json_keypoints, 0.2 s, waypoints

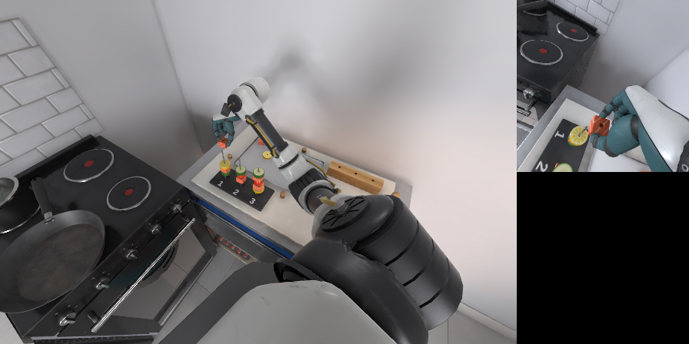R 527 -325 219, -5 20 -98, 97 24 0, 16, tips 15 24 124, 15 65 126, 7 44 66, -10 41 59, -21 41 54. Base. Head -43 50. Camera 48 -58 688, 47 -43 -77, -68 -73 0
{"arm": {"points": [533.1, -349.2, 336.1, 509.5, -329.7, 218.7, 544.2, -321.3, 218.6], "thumb": [15.2, 24.0, 124.3], "index": [15.4, 65.4, 125.7], "middle": [6.8, 44.0, 66.1], "ring": [-9.6, 41.2, 59.2], "little": [-21.4, 41.0, 53.9]}, "base": [0.0, 0.0, 0.000], "head": [-0.745, 0.880]}

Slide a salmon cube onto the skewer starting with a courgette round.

{"arm": {"points": [527.5, -333.8, 332.4, 512.7, -311.2, 215.0, 533.5, -307.9, 214.9], "thumb": [15.3, 29.9, 123.4], "index": [16.0, 60.4, 124.0], "middle": [6.7, 44.0, 66.0], "ring": [-9.7, 40.8, 59.5], "little": [-21.1, 40.6, 54.2]}}
